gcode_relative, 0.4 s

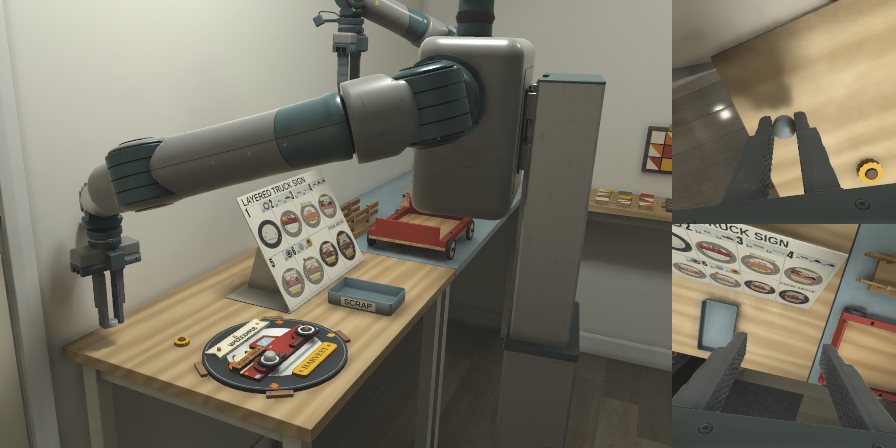R 434 -427 478, 0 0 -100, 0 -100 0, 75. L 726 192 61, 1 0 -100, -34 -94 0, 22. Base. Camera -116 1121 636, 33 -90 -29, -93 -36 2

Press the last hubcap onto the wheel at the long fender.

T2 G91 G1 X-85.6 Y-39.9 Z7.5 A0.0 B0.0 C0.0 S0.0
